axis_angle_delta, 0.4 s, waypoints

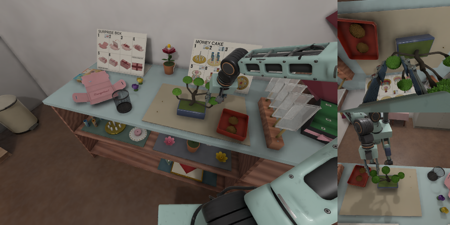R 540 -97 151, 41 -6 -91, 11 99 -2, 48. Camera 1 134 618, 70 -1 -72, -1 -100 0

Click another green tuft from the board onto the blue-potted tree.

position: -0.1 0.0 -1.7; rotation: -0.13 -0.97 -0.20 0.2; gripper: 3.8
